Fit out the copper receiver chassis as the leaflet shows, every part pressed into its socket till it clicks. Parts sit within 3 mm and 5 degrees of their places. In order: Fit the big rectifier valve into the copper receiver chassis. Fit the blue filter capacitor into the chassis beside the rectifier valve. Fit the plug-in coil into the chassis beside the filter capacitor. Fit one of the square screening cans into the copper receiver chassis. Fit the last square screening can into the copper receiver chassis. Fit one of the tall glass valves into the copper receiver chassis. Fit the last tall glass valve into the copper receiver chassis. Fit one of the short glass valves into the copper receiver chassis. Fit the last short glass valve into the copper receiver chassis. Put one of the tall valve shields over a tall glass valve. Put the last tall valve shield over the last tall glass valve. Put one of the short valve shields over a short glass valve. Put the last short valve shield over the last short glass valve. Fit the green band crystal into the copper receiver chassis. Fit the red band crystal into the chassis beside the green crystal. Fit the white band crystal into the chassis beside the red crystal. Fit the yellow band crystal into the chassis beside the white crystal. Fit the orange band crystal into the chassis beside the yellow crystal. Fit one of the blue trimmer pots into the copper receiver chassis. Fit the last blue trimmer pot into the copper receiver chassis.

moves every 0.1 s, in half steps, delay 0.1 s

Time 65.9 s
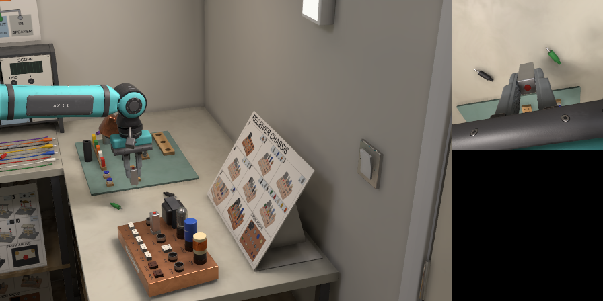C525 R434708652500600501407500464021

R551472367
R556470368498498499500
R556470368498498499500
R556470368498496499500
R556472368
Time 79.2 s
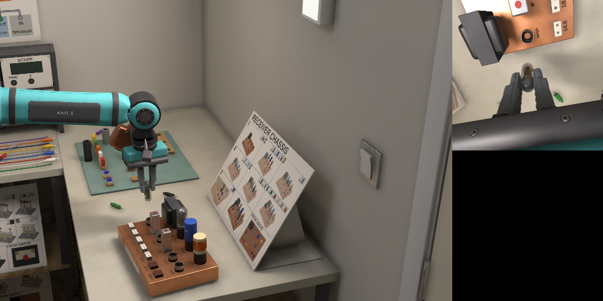C525 R447706623500600501409500459018

R507534456
hold
R500508492
hold
hold
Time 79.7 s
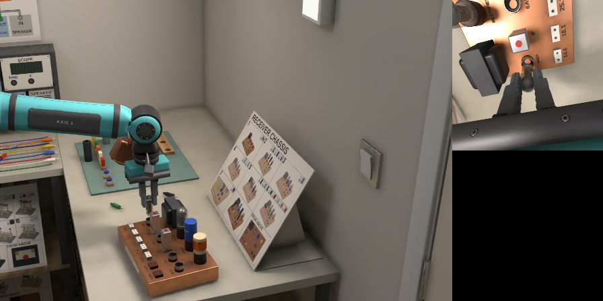C525 R448710617500600500409500459018

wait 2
R498502499
R498506499
R498508499
R498510499
R498510499
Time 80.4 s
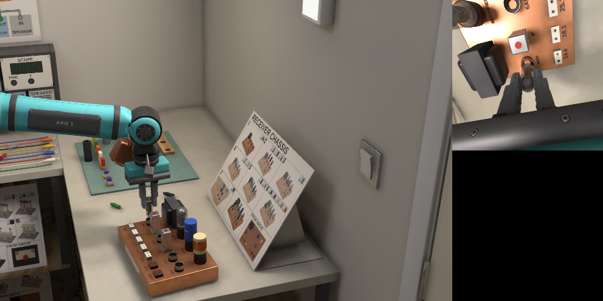C525 R448712617500600500409500459018

R498512499
R499512498
R499510498
R499510498
R498510499
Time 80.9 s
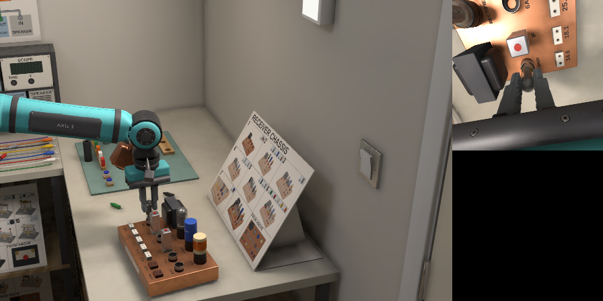C525 R448714617500600500409500459018

R498512499
R498514499
R498518499
R499520498
R499522498
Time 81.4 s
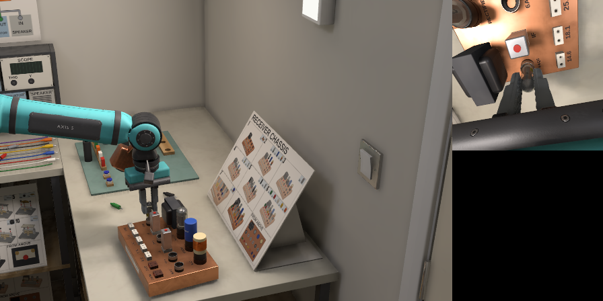C525 R448716618500600500409500459018

R499524498
R498526499
R499498498
hold
hold
